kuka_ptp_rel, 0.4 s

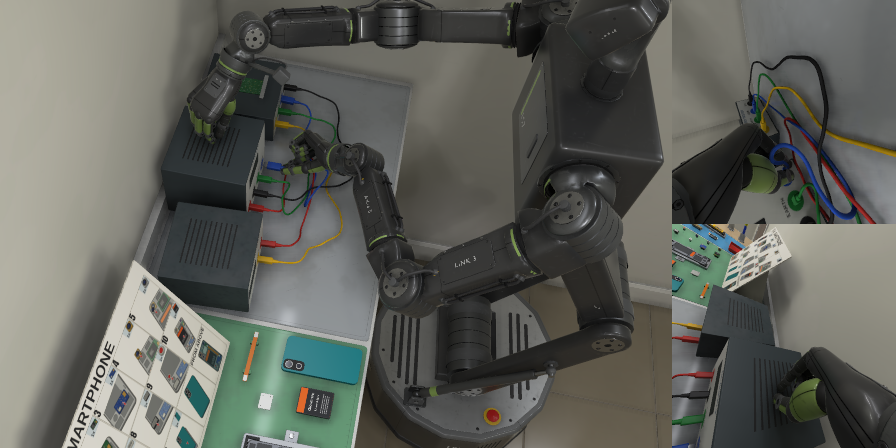R joints 72 10 -54 42 76 -63 -37, 669 -54 165, 4 5 -100, 56 83 6, 0, tips 15 37 124, 16 56 126, 6 43 74, -10 41 66, -21 39 59. L joints 45 9 -77 86 3 -49 -21, 525 -93 40, 80 17 -57, -8 98 17, 0, tips 13 -38 125, 17 -54 126, 6 -45 65, -10 -42 57, -22 -41 52. Torso joints 460. Base. Camera 424 878 1345, -1 -54 -84, -99 -11 8

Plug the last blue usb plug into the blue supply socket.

R: SET_thumb({thumb_x 0.4, thumb_y 1.3, thumb_z -0.2})
L: PTP_REL {A1 -0.13, A2 -0.23, A3 0.21, A4 -0.40, A5 -0.49, A6 0.23, A7 0.45}
